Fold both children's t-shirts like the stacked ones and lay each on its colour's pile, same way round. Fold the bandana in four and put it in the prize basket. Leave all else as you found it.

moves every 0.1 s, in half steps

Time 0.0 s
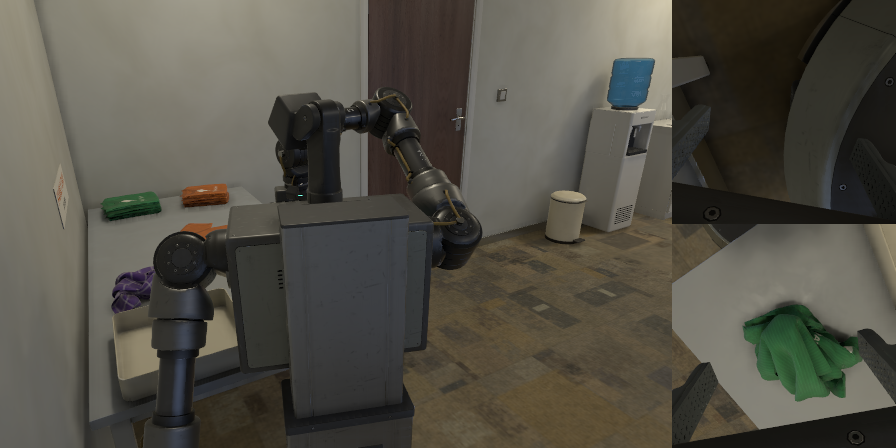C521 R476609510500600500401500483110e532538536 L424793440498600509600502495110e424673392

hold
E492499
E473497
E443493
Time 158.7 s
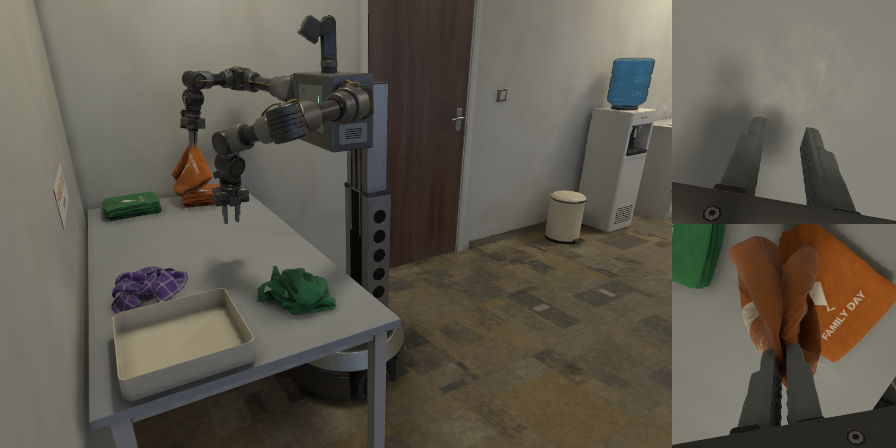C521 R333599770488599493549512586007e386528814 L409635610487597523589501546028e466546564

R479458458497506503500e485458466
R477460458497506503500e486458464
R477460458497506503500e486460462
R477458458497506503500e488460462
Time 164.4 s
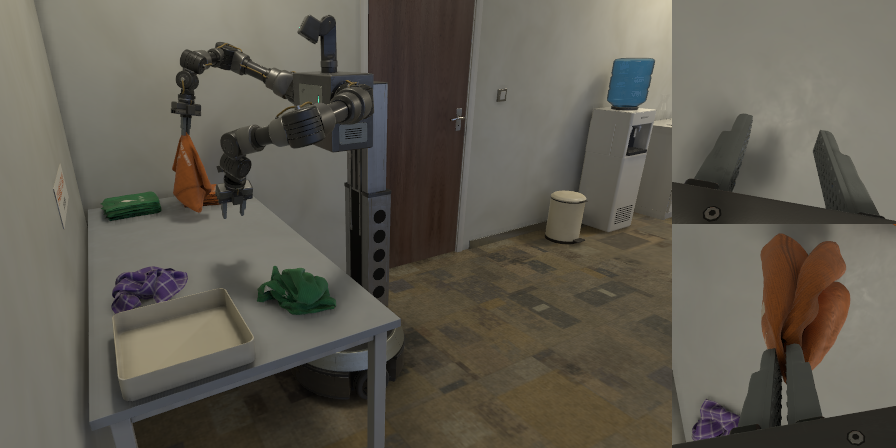C521 R343579720487598486568520571006e378503785 L411629610479590539589501546049e478548557

R544498440497506495500 L504488501509500506500
R544498440497506495500e497488460 L504488499509500504500
R543496438497506495500 L505490503509500504500
R544496440497508495500 L504490501511500505500
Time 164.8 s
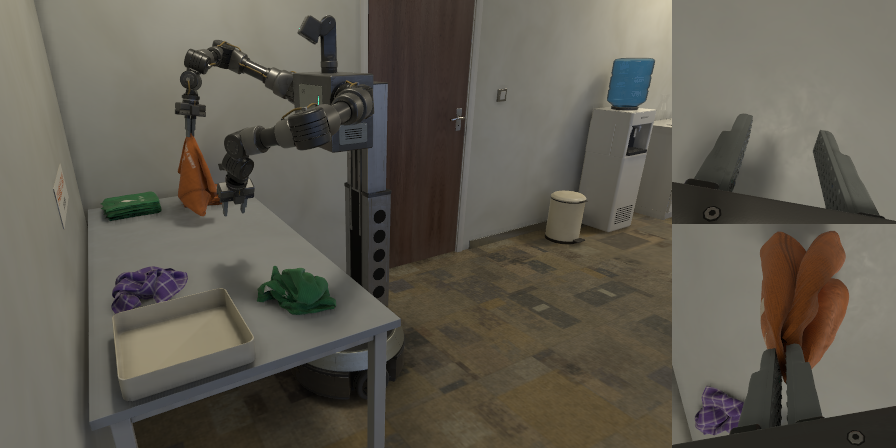C521 R353578706489598484572519567006e377501776 L411627611476586545589501546049e482549555

R544496440495508495500 L504488501511500507500
R544496440495508495495 L504488501509500506500
R544498440497506495500 L504488501509500506500
R544498440497506495500 L504490501509500504500
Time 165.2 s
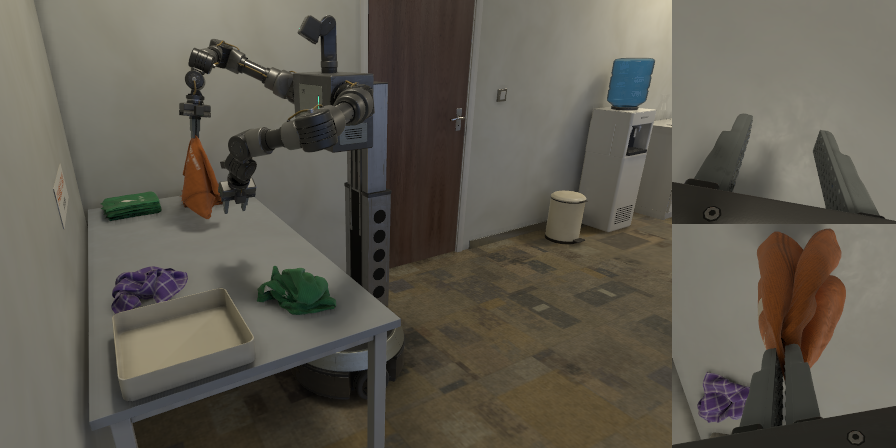C521 R361578694492598482576518563005e376500768 L412624611472582550589501546049e486550553

R545498438495506495500e501492451 L504490501511500505500
R543496440495508495500 L504490501509500504500
R543496440497508495500 L506488501509502506500
R544496440497508495500 L506488501509500506500
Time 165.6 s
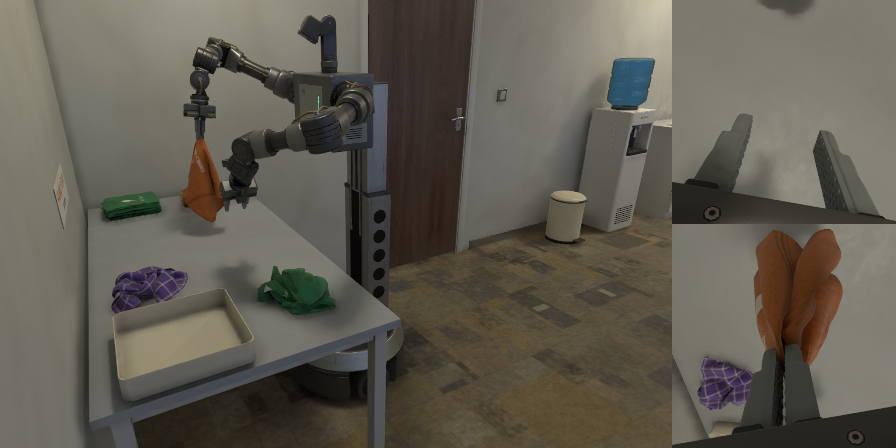C521 R370577682494598480580517558005e376499758 L413622611470577556589501546049e490551552

R544498440497506495500 L504488501511500507500
R543496440495506497500 L504490501511500505500
R543496440497508495500 L504488501509500504500
R542496444497508495500 L504490501509500504500
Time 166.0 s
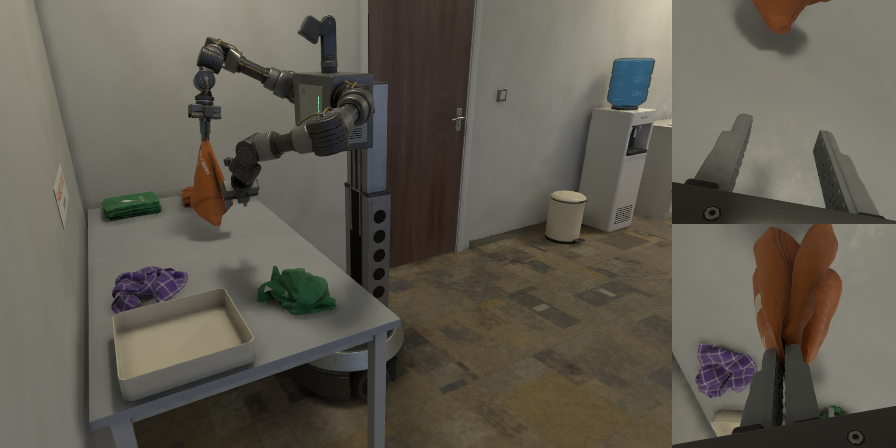C521 R378577670496598479583515554005e377499747 L414620611467573561589501546049e494552551

R528498465 L502492502
R512500484
R500500500
hold
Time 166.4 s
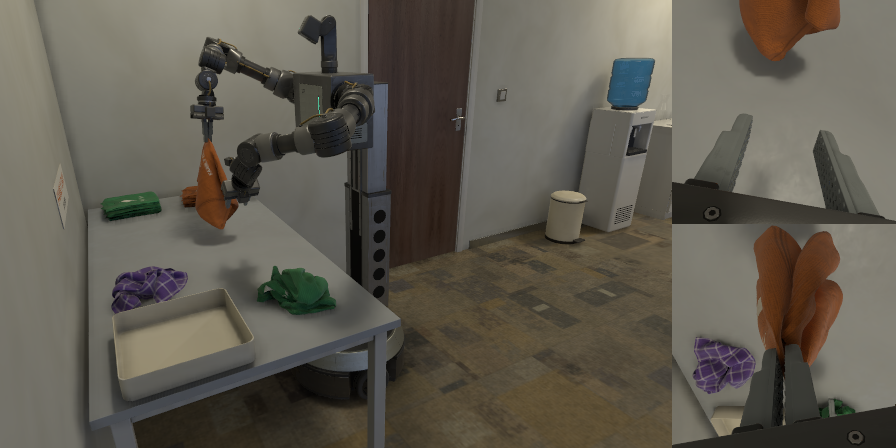C521 R381577667496598478583515553005e378499743 L414619611467571562589501546049e495552551

hold
hold
L502500498
hold
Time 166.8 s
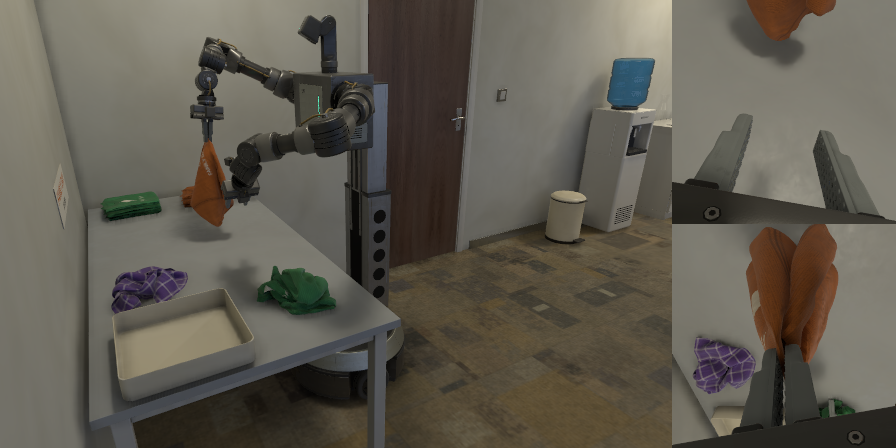C521 R381577667496598478583515553005e378499743 L414619611467571562589501546049e495552551

L502498500
hold
hold
hold
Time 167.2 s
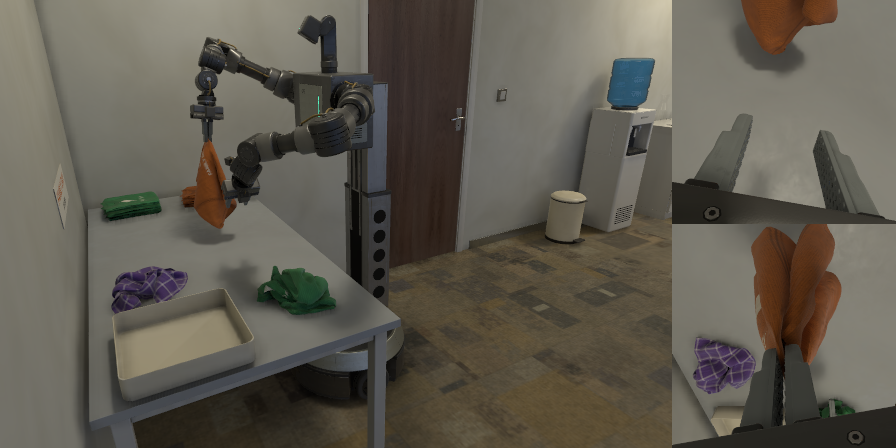C521 R381577667496598478583515553005e378499743 L414619611467571562589501546049e496552551

hold
hold
hold
hold
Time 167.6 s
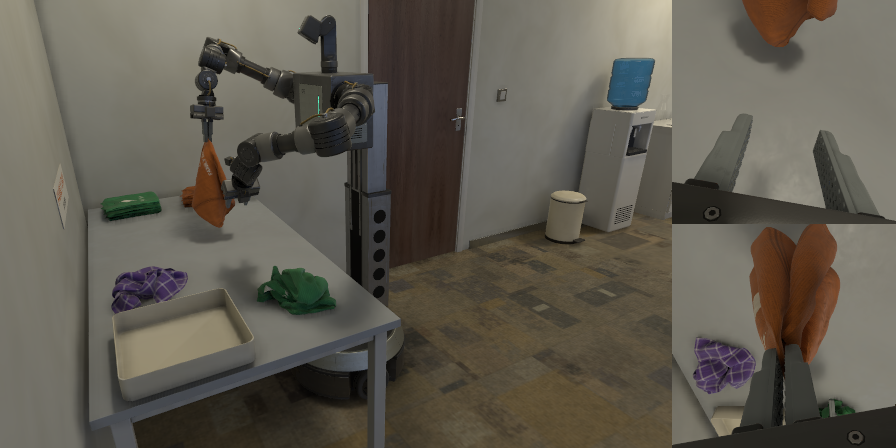C521 R381577667496598478583515553005e378499743 L414619611467571562589501546049e496552551

hold
hold
hold
hold
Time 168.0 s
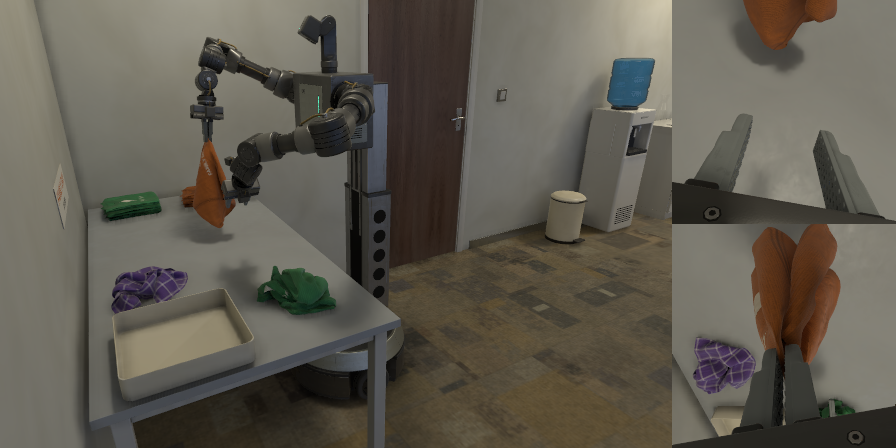C521 R381577667496598478583515553005e378499743 L414619611467571562589501546049e496552551

hold
hold
hold
hold
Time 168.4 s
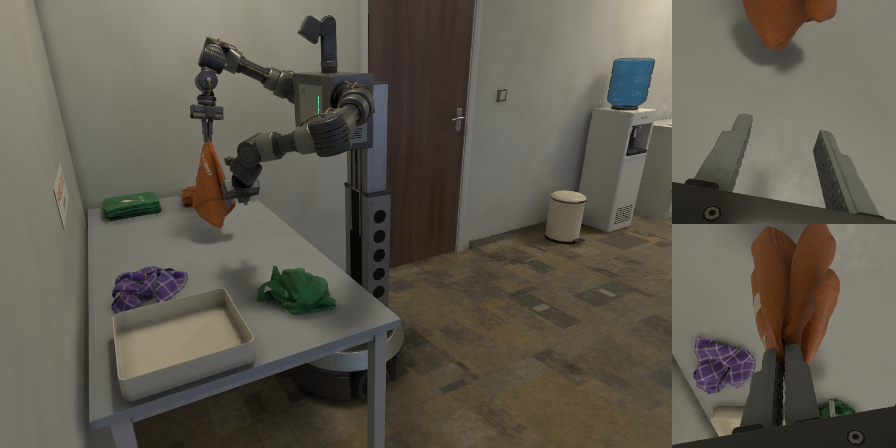C521 R381577667496598478583515553005e378499743 L414619611467571562589501546049e496552551

hold
hold
hold
hold
